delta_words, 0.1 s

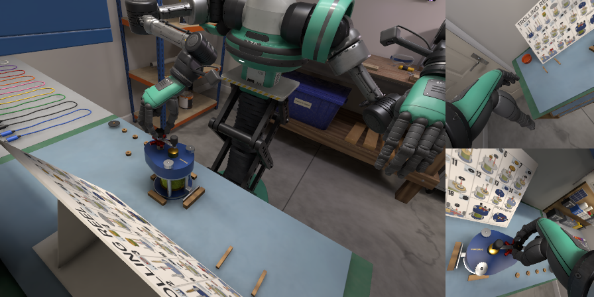R -121 334 490, -3 100 0, -86 -3 -50, 17, tips 16 31 124, 23 61 126, 6 64 125, -10 40 66, -21 39 60. L 338 219 336, 0 100 0, 56 0 83, 96, tips 15 12 123, 21 -106 124, 4 -106 125, -13 -107 122, -28 -104 102. Base. Camera 525, 8 60 79, 99 -12 0

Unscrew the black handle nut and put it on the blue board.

R right 1 up 1 away 2 ccw 29 close 4t500502500i500498500m500498499r500500500l500500500 L left 1 up 1 away 1 tipaway 0 B500500500
